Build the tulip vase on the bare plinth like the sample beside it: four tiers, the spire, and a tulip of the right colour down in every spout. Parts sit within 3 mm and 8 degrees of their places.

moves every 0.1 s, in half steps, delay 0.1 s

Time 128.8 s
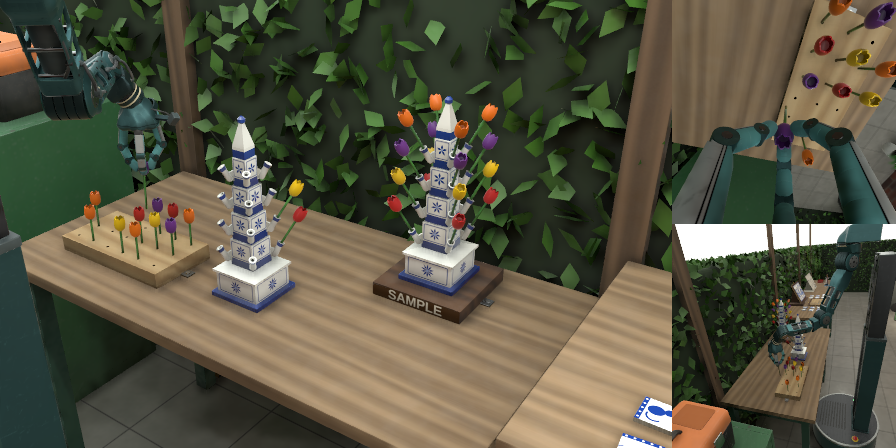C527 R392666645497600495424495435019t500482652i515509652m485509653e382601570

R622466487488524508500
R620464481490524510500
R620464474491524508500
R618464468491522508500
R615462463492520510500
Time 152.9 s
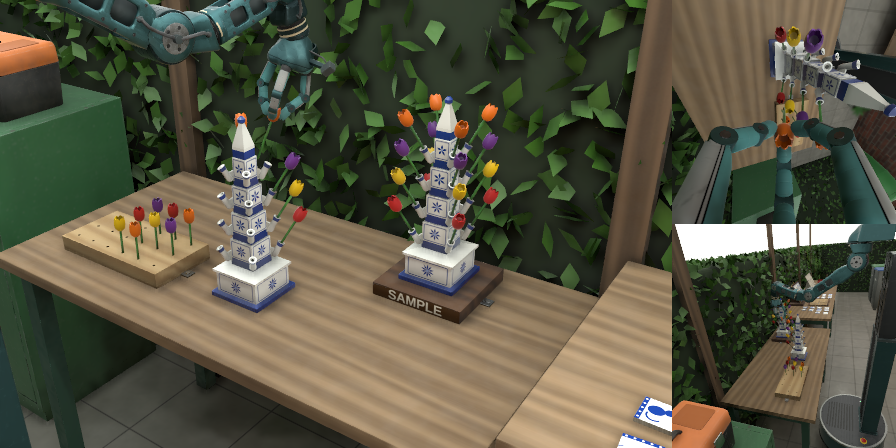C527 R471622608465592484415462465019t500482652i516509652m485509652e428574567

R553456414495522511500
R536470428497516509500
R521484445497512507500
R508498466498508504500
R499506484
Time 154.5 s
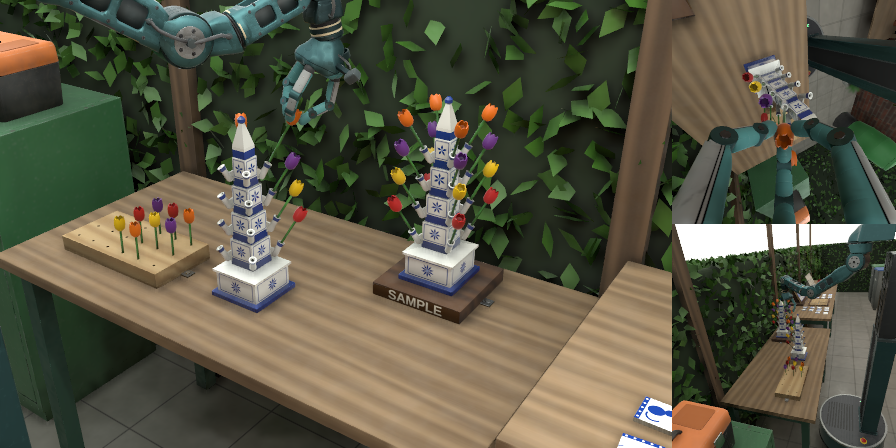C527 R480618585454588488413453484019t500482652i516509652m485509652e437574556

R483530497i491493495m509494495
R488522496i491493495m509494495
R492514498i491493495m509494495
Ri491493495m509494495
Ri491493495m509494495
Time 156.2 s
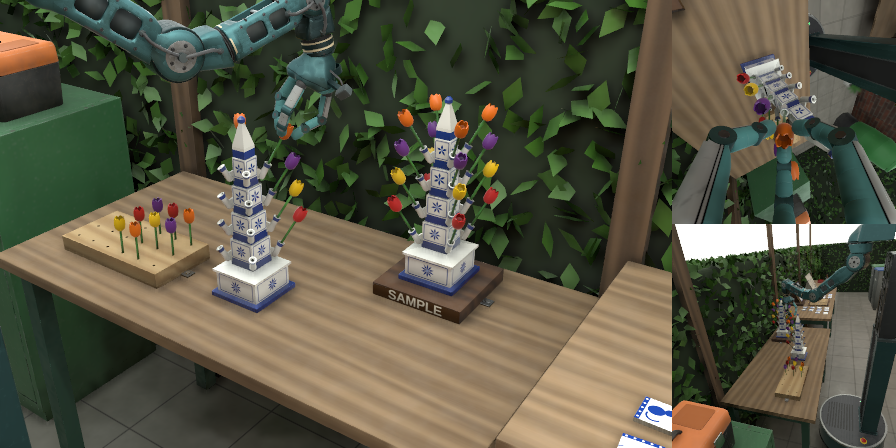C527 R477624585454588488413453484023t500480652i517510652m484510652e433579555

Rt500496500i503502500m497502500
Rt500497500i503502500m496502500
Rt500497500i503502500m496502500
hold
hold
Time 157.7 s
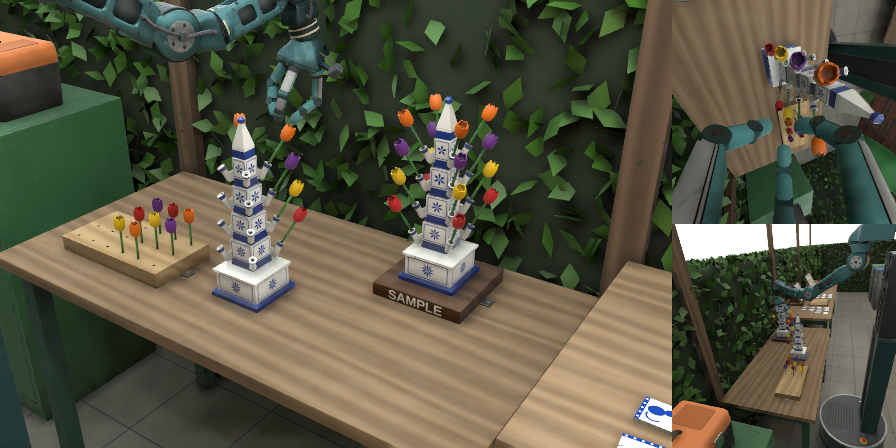C527 R472625608466593485411463474033t500475652i522512652m479512652e430574566

R429580574507490478500
R420582564508490480500
R408578550507492481500
R395574537505494482500
R384564521504496485500
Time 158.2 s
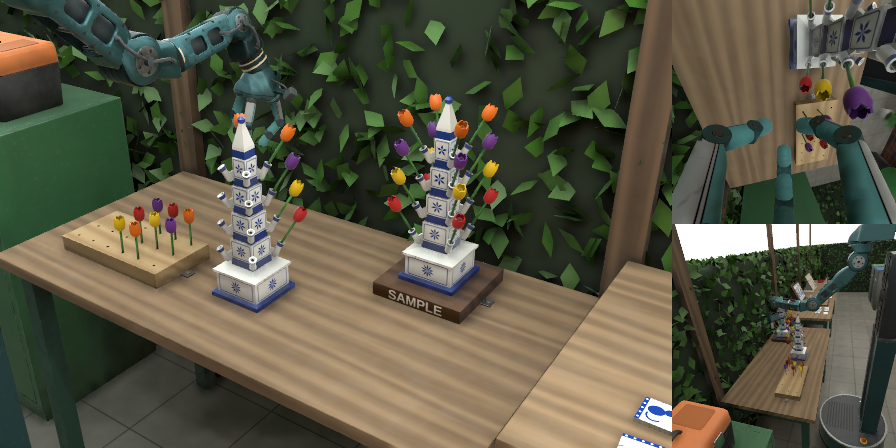C527 R452646625485598488409482464033t500475652i522512652m479512652e411585570

R379554507504498488500
R376546495500500490500
R374542489502502492500
R376544485504504492500
R377546479506504494500
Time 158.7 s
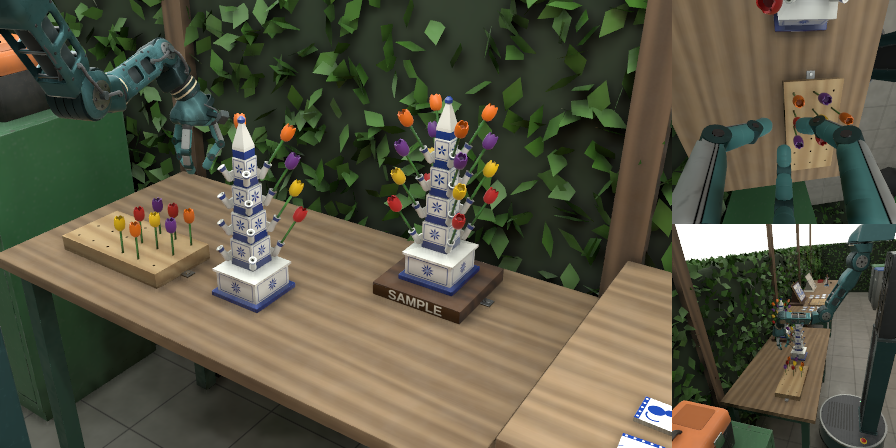C527 R419659625496599491407493463033t500475652i522512652m479512652e390598562

R383552477508500494500
R394558475509498496500
R418560478509498499500
R444560485507498500500
R473554492506498501500
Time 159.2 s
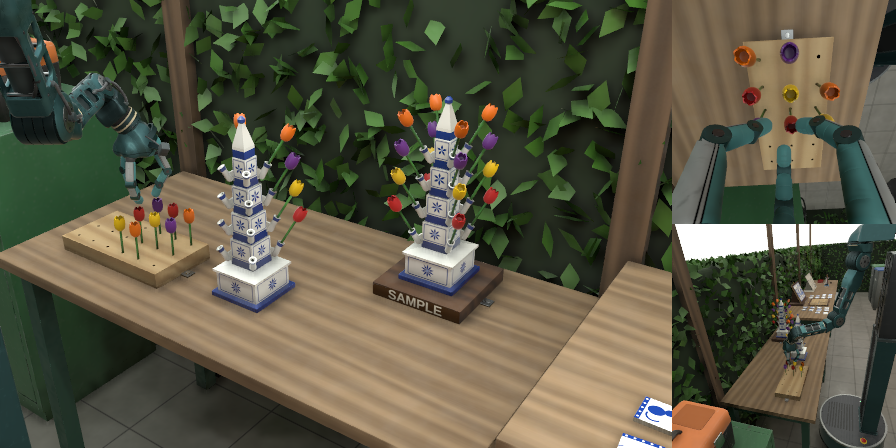C527 R393674620500600498407500463033t500475652i522512652m479512652e377605550

R491546497
R500532500
R501518502
hold
hold
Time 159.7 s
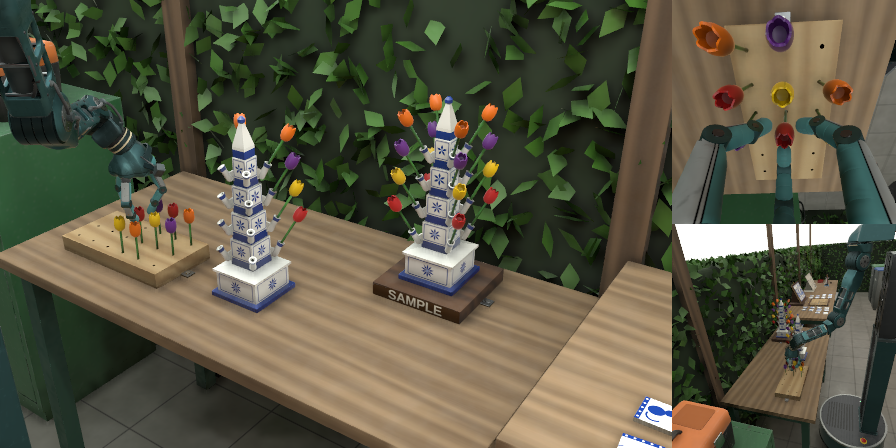C527 R390683619500600500408500462033t500475652i522512652m479512652e376605550

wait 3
Rt500504500i496498500m504498500
hold
Ri496498500m504498500
Rt500504500i496498500m504497500
Ri496498500m504497500
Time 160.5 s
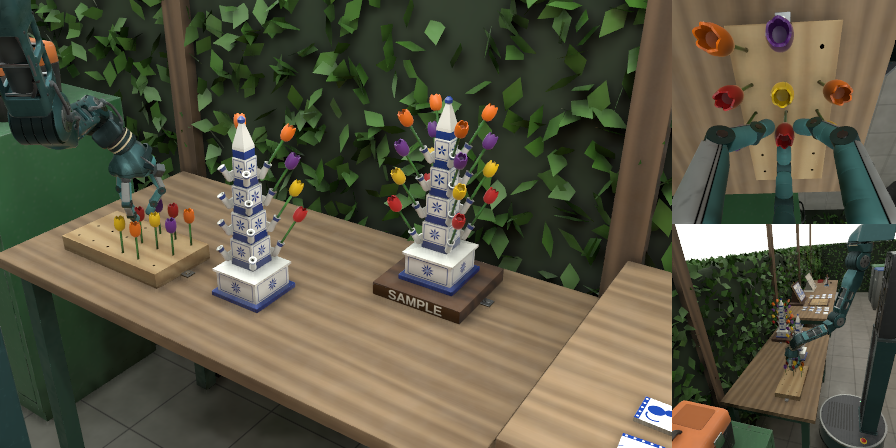C527 R390683619500600500408500462026t500479652i518511652m482511652e376605550

Rt500504500i496498500m504497500
Rt500501500i498499499m502499499
Rt500504498i494496496m506496496
Rt500507496i490494494m510494494
Rt500508496i489494494m511494494
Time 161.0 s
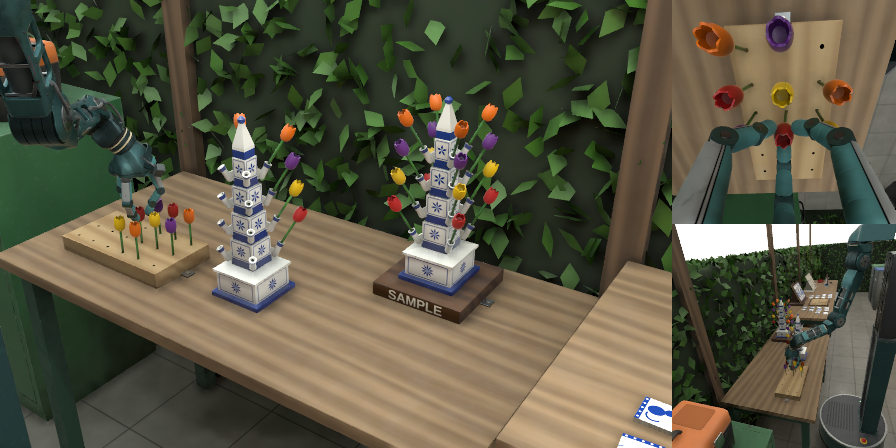C527 R390683619500600500408500462021t500481652i516509652m484509653e376605550

R500496500i490494495
R500486500
R500464500
R502440499
R513418501502504496500
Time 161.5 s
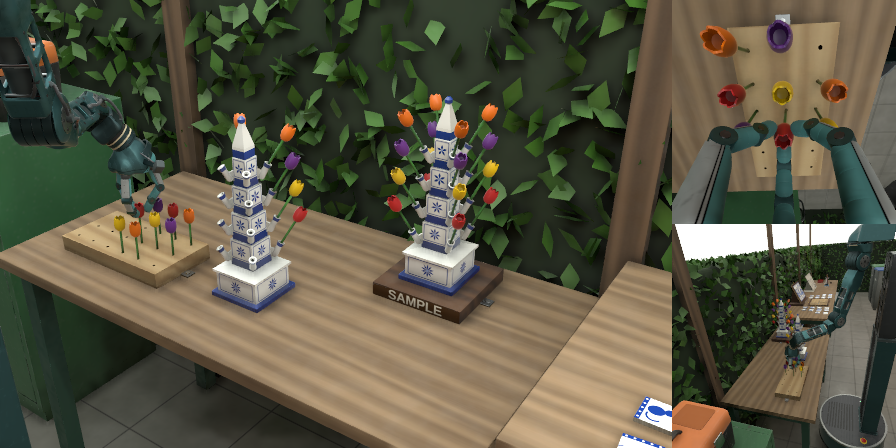C527 R390679619500600500408500462019t500482652i515509652m485509652e376606548

R532402500506512491500
R546392493511520488500
R554392480514528485500
R555406460515534483500
R548426439514538481500
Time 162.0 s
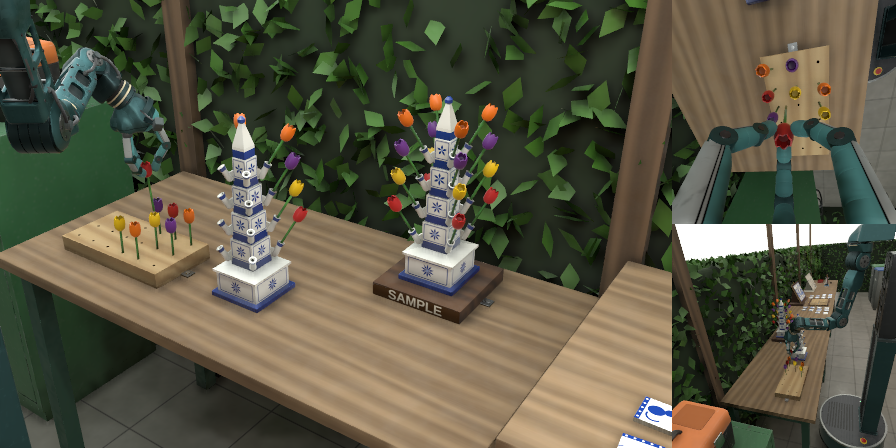C527 R399654618509599508404510475019t500482652i515509652m485509652e377607543

R545454417513542479500
R544482398510546476500
R548510388511548473500
R550530389513548472500
R551540400511542473500
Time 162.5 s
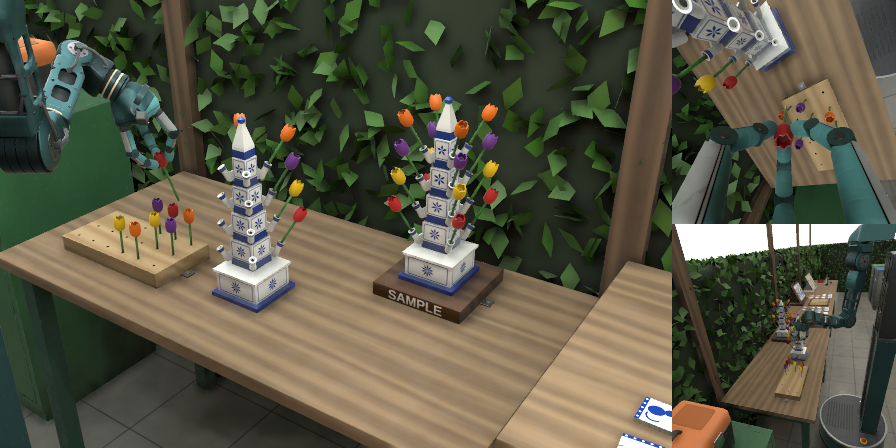C527 R412644595532594512406530515019t500482652i515509652m485509652e377610527

R546544418510536476500
R536542442509526482500
R526538463505516487500
R517530482503508493500
R511520495
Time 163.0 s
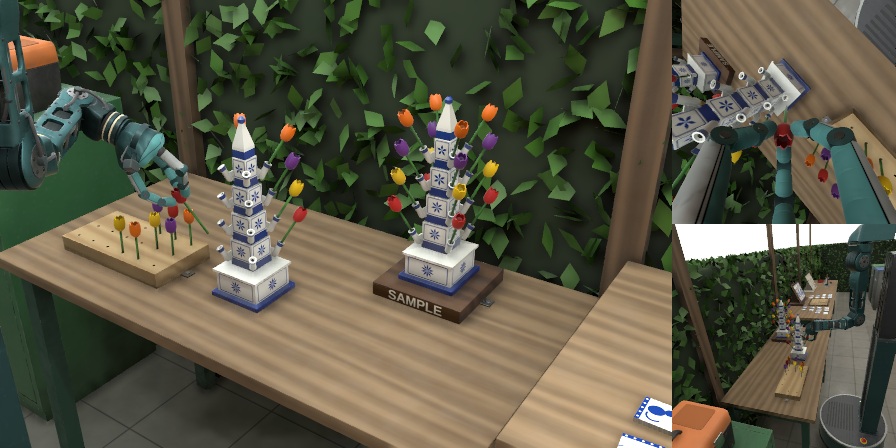C527 R424654576552585509421543544019t500482652i515509652m485509652e376610513

R506510501
hold
hold
R500500500
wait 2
R504508502501500497500
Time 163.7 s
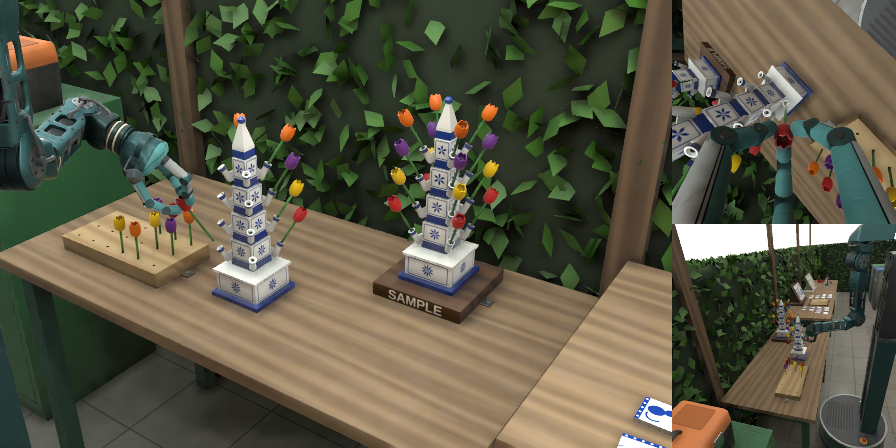C527 R425657575553585508422544545019t500482652i515509652m485509652e376610513

R509518503
R514526503499500498500
R517530503
R518532505
R517530503
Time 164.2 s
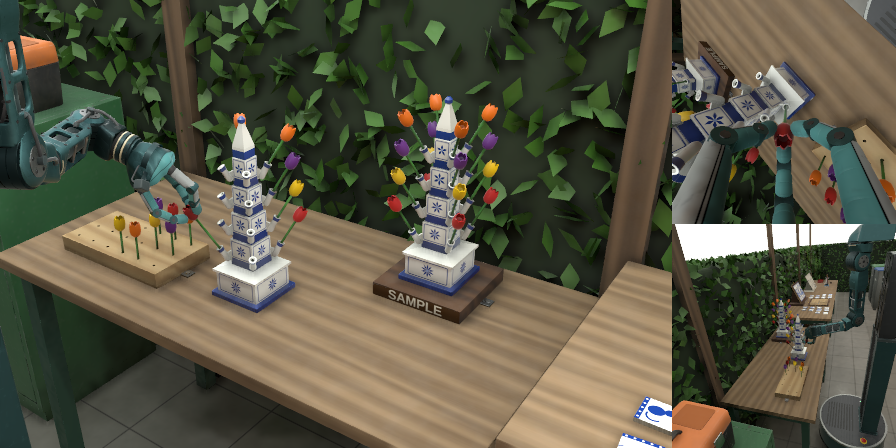C527 R429663576554584508423545545019t500482652i515509652m485509652e376610515

R514522503
R508514502
R504506499
hold
R500500500
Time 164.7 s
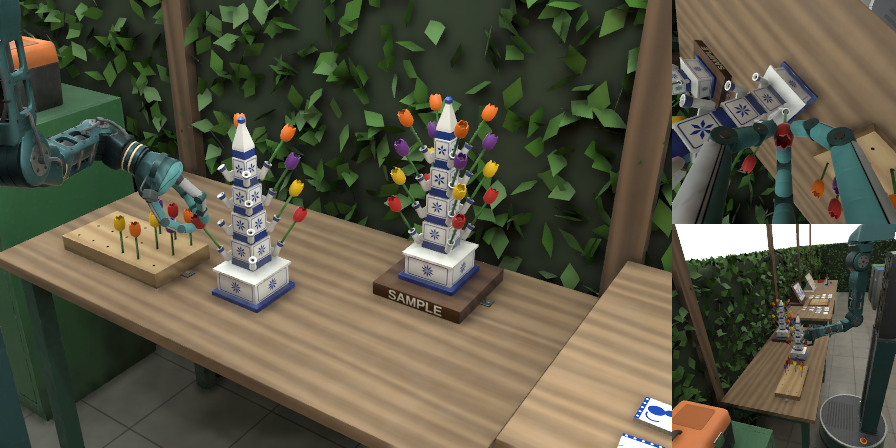C527 R431667576554584508423545545019t500482652i515509652m485509652e376610517

hold
hold
Rt500504499i495497498m505497498
Rt500499500i499500500m501500500
Ri501500500m499500500
Rt500498500i501501500m499501500
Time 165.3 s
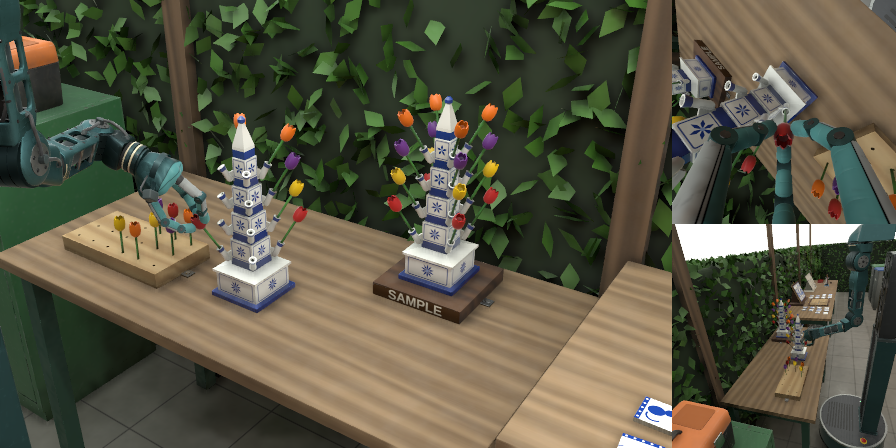C527 R431667576554584508423545545020t500481652i516509652m484509652e376610517

Rt500498500i502501500m498501500
Rt500497500i502501500m498501500
Ri503502500m496502500
Rt500498500i503502500m496502500
Rt500498500i503502500
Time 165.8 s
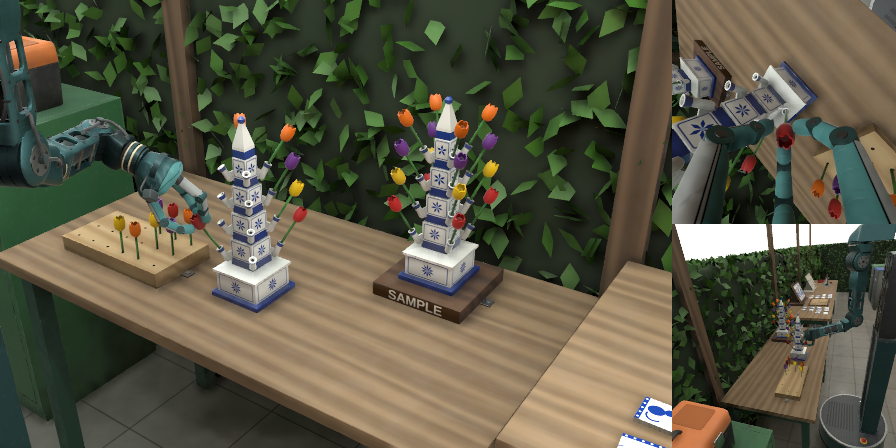C527 R431667576554584508423545545027t500477652i519511652m482511652e376610517

Rm498501500
R496496501
R489486498
R478474496
R465466495499498503500
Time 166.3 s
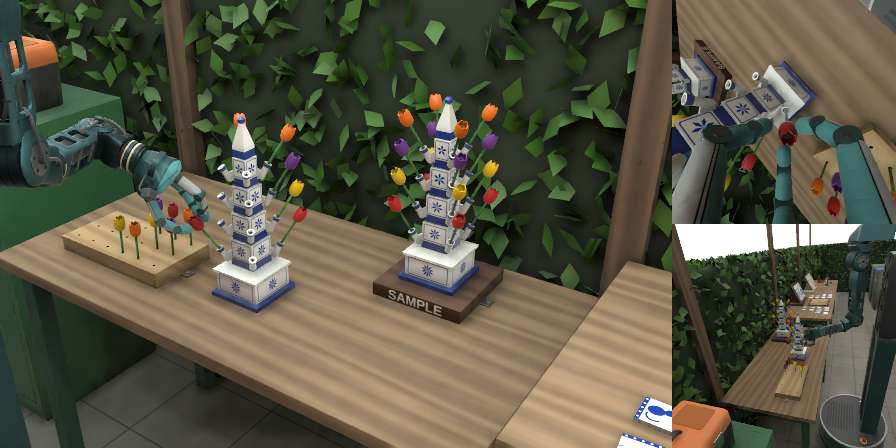C527 R430666576554584508423545545033t500475652i522512652m479512652e376610516

R456476499496492508500
R450500507491482516500
R447528526485472524500
R448548545481462530500t500499500
R455550562481454530500
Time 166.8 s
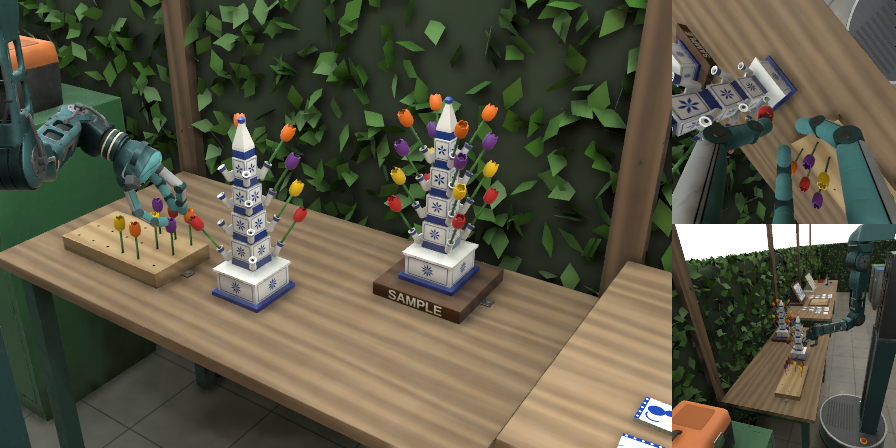C527 R418664578543590509414539532033t500475652i522512652m478512652e376610514

R465544574481450530500
R478532578482450527500
R491518576481448522500
R499506570482446517500
R506496563484444516500
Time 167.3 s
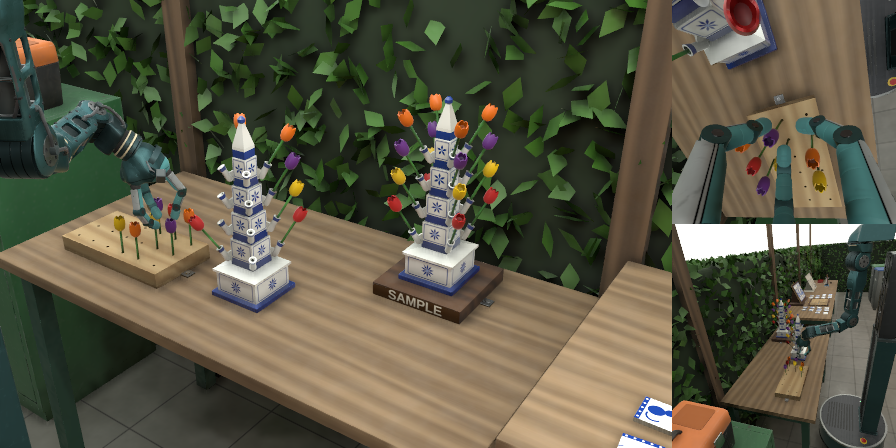C527 R409674597517599504403517485034t500474652i522512652m478512652e377610527

R509492559487444513500
R507490560488442511500
R501494559492444510500
R497500560498446508500
R494510555503454508500
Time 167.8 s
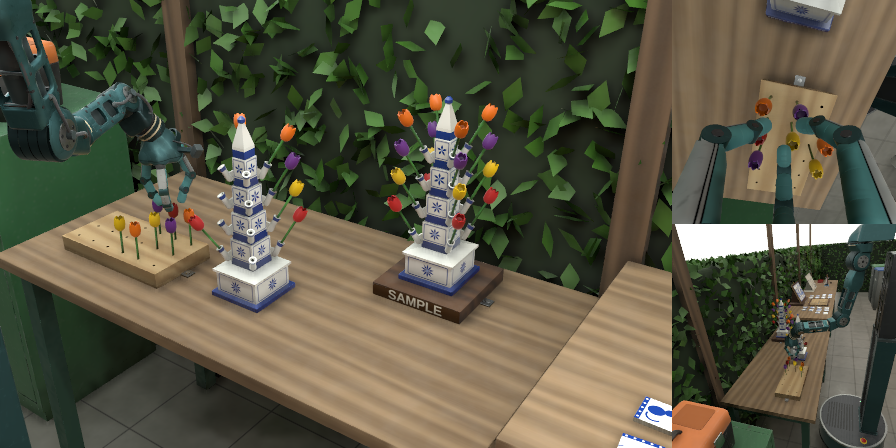C527 R410673613505600497423502437034t500474652i522512652m478512652e381608540

R491522544504468507500
R493534529505480504500
R496540512
R499534503
R499524498
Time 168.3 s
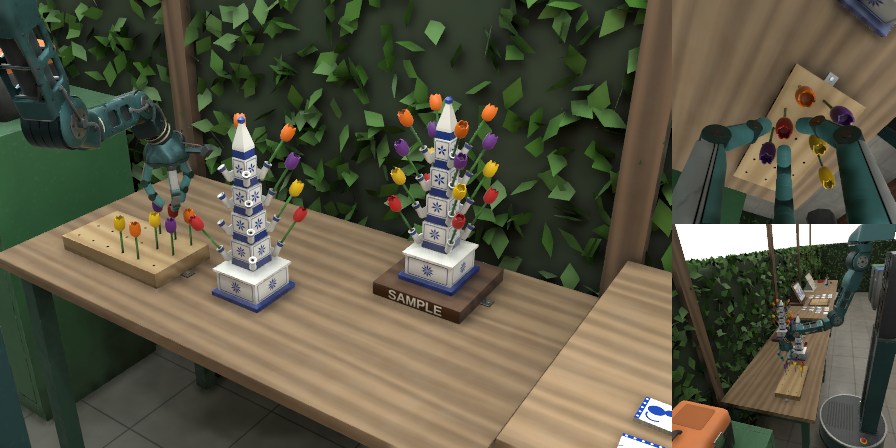C527 R408680624500600500442500418034t500474652i522512652m478512652e383606547

R500512500
hold
hold
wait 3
Rt500504500i496498500m504498500
hold
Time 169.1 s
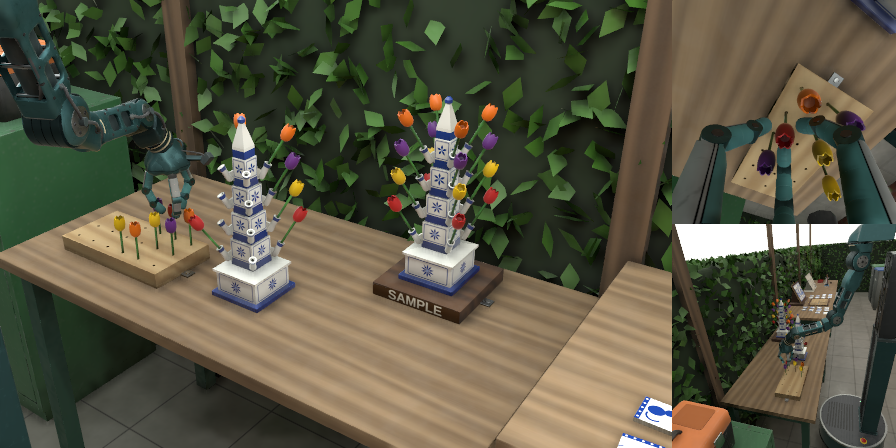C527 R408683624501600500442501419034t500474652i522512652m478512652e383606548

Rt500504500i496498500m504498500
Rt500504500i496498500m504497500
Rt500504500i496498500m504497500
Rt500504500i496498500m504497500
Rt500501500i498499499m502499499
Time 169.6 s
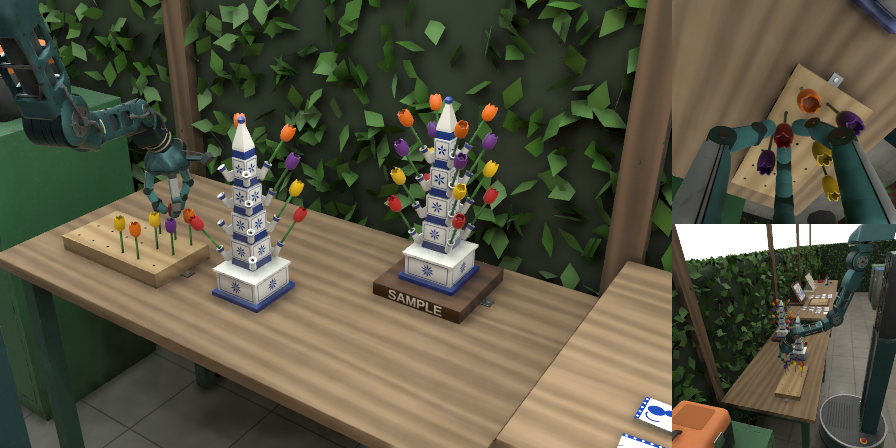C527 R408683624501600500442501419022t500480652i517510653m484509653e383606548

Rt500503498i494497497m506497497
Rt500507496i490494494m510494494
Rt500508496i489494494m511494494
R500494500
R500484500
R499466498
R501444497
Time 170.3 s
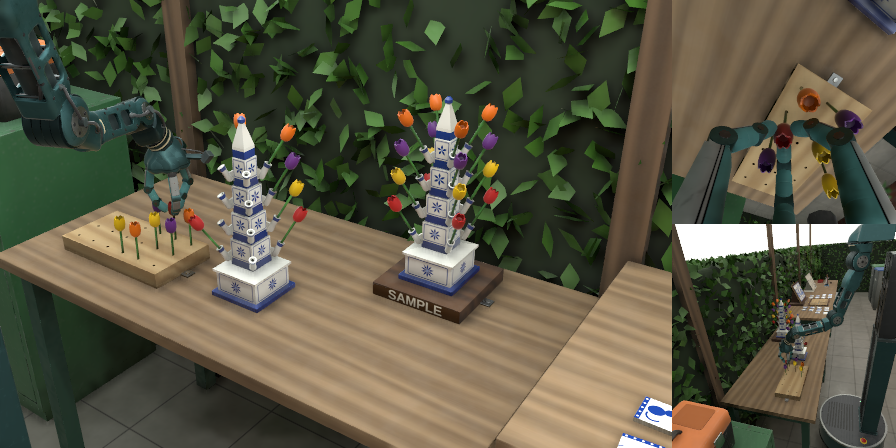C527 R408682624501600500442501419019t500481652i515509652m485509652e383606547

R507426488495500503500
R518414473489498505500
R529404461487498509500
R537396455489500512500
R544392454495504513500
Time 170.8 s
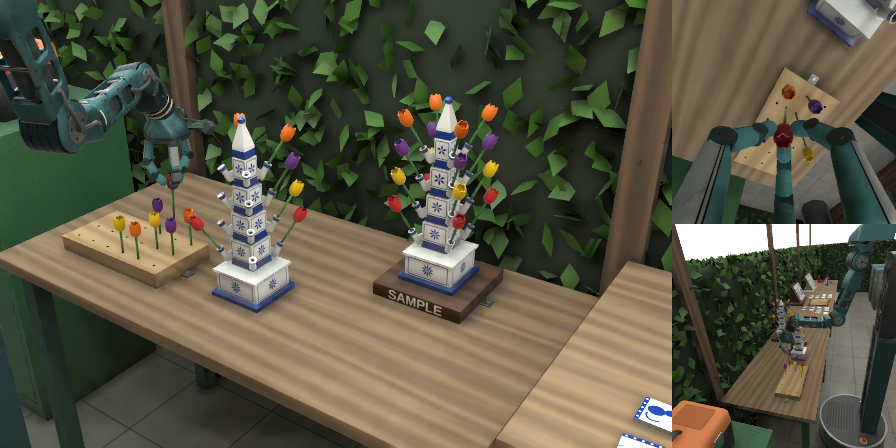C527 R411662618497600495443494418019t500481652i515509652m485509652e384607544

R547392451503508512500
R547404441512516511500
R551420422518526509500
R552444402524532508500
R548466388526536507500
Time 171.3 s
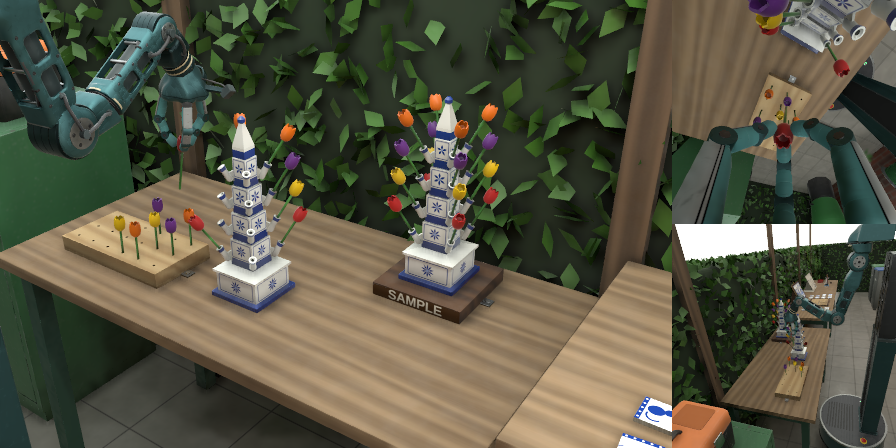C527 R423636604487599503434494425019t500481652i515509652m485509652e388608539

R542486380525540505500
R535502377522544504500
R528518380521548505500
R524530385521550505500
R528542394519552507500
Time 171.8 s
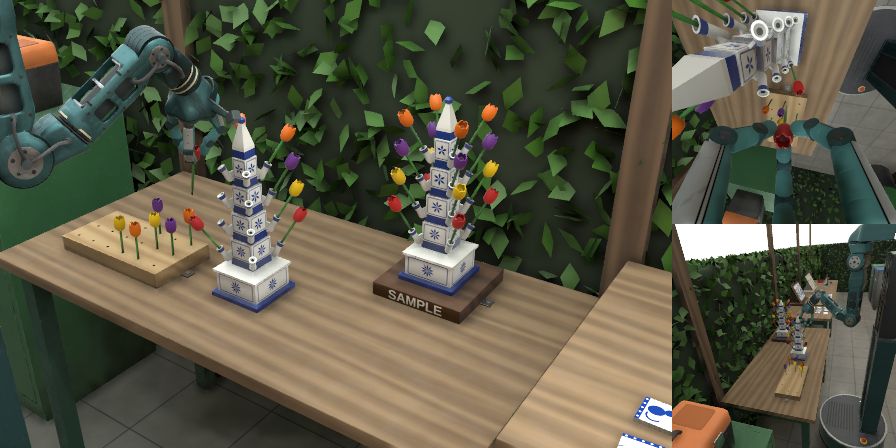C527 R434632573488594531411504454019t500481652i515509652m485509652e374610519

R534554407517554510500
R550566420513552513500
R570574436510548515500
R582568457506538516500
R583554480502524513500
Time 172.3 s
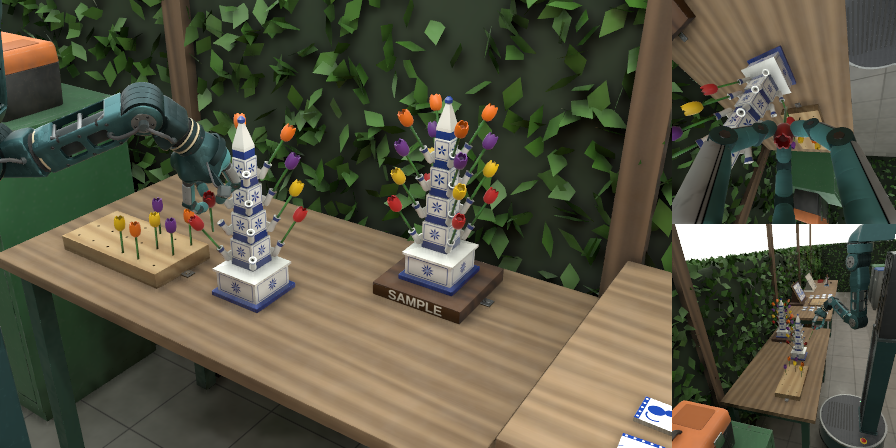C527 R445646550498587549400498500019t500481652i515509652m485509652e364609520

R573538497500514510500
R553524507498508508500
R529516511498504504500
R511512509
R501508504i491494495m510493495
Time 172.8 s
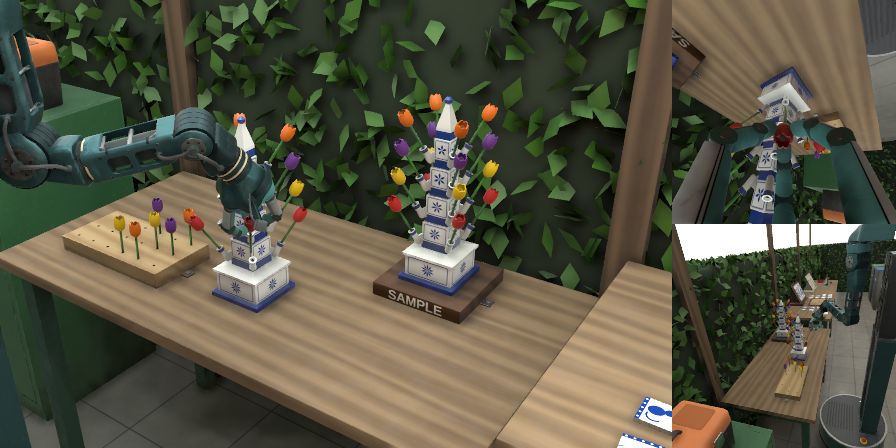C527 R462656549496587550401488513019t500481652i515509652m485509652e380610520

hold
R498502501
hold
hold
Ri491493495m509493495
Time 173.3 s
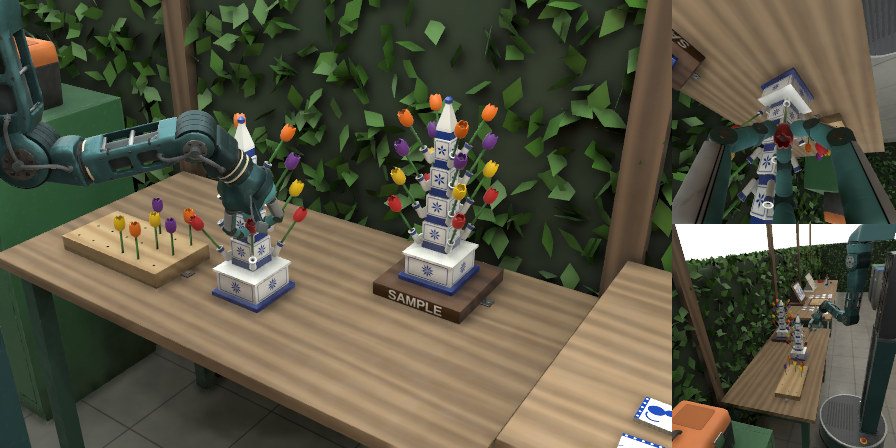C527 R462657550497587550401489513019t500481652i515509652m485509652e380610521

Ri491493496m509493495
Ri491493496m509493495
Ri491493495m509493495
R499504503i491493495m509493495
R498512508i491493495m509493495
R495522513i491493495m509493495
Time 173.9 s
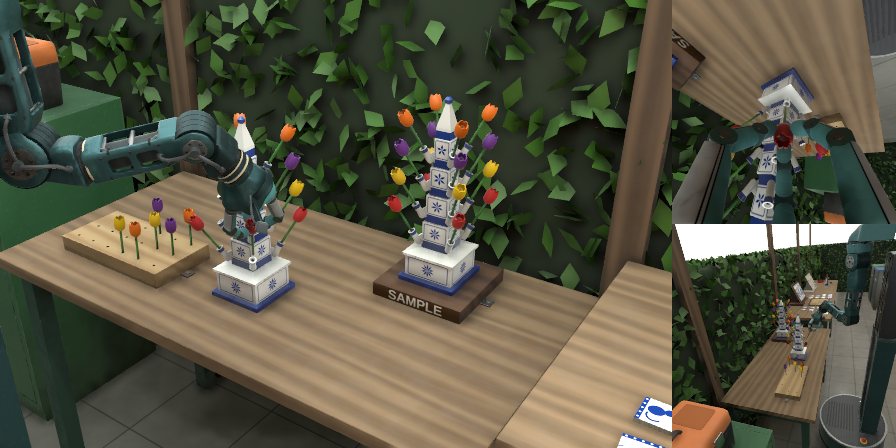C527 R462657550497587550401489513019t500481652i515509652m485509652e380610521

R495528518i491493495m509493495
R496532519i491493495m509493495
R498532518i491493495m509493495
R497526514i491493495m509493495
R498518511i491493495m509493495
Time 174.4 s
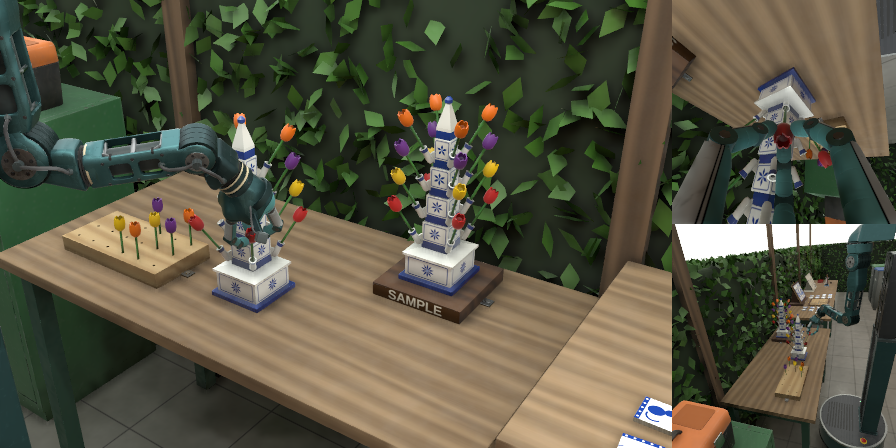C527 R460665554496587549401489513019t500481652i515509652m485509652e380610521

R499510506i491493495m509493495
R499504503i491493495m509493495
Ri491493495m509493495
Ri491493495m509493495
Ri491493495m509493495
Ri491493495m509493495
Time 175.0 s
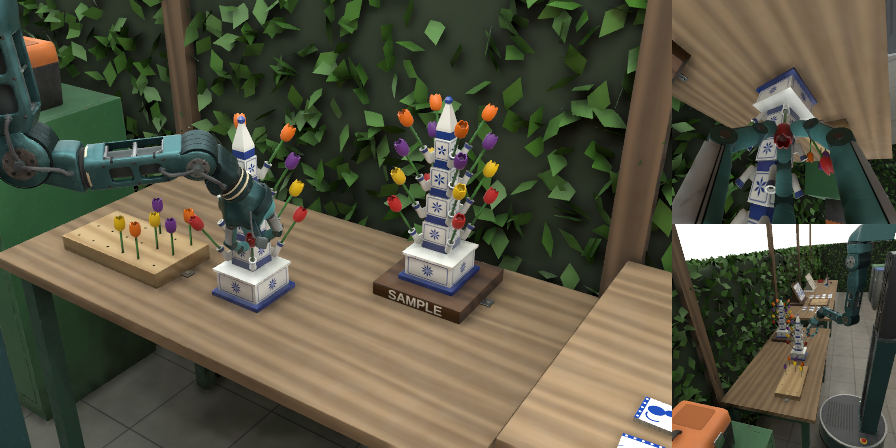C527 R460667556497587550401489513021t500481652i516509652m484509653e380610521

Ri491493495m509493495
Ri491493495m509493495
Ri491493495m509493495
Rt500504499i496496498m505496498
Rt500499500i499500500m501500500
Ri501500500m499500500
Rt500498500i501501500m499501500
Rt500498500i502501500m498501500
Rt500497500i502501500m498501500
Rt500497500i503502500m497502500
Ri504502500m496502500
hold
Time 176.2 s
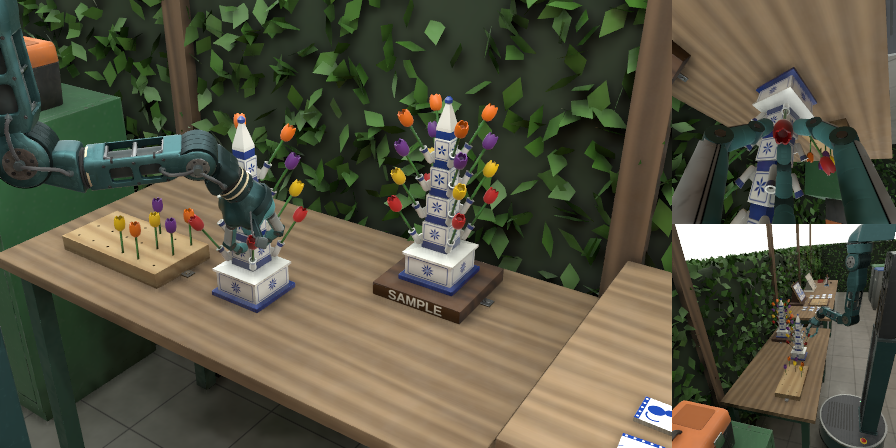C527 R460667556497587550401489513028t500476652i519511652m481511653e379610521

Rt500499500
R501496497
R502488489
R500474483
R497462478497498499500m499500500
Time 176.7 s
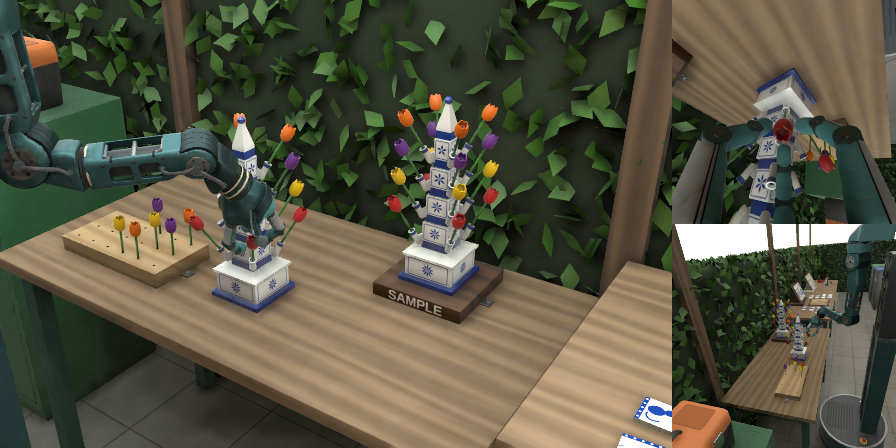C527 R461665554497587550401489513033t500475652i521512653m479512653e379610521

R482458488494496499500
R460462508489492498500
R434470535483488497500
R413478557482484498500
R403488570482480498500
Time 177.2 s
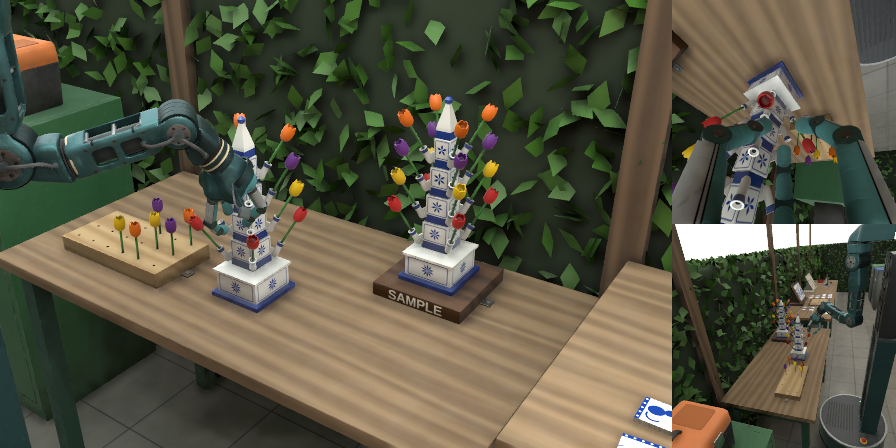C527 R450656557496591540401492507033t500475652i521512653m478513653e373610520

R402500576482478498500
R407510577482478498500
R412518581483476497500
R415526589483474497500
R422532596483474497500
